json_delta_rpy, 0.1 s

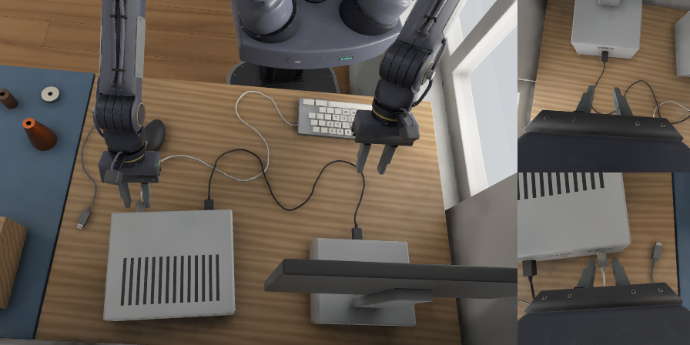R 540 -514 843, 47 -6 -88, -13 -99 0, 31. L 560 -26 943, 46 -9 -88, -18 -98 0, 35. Camera 821 -360 1691, -34 13 -93, 15 99 8

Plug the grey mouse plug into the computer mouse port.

{"right": {"position": {"x": -3.7, "y": -16.7, "z": 5.1}, "rotation": {"roll": 0.0, "pitch": 0.0, "yaw": -3.6}, "grip": 0.36}, "left": {"position": {"x": -0.4, "y": 0.3, "z": 0.2}}}
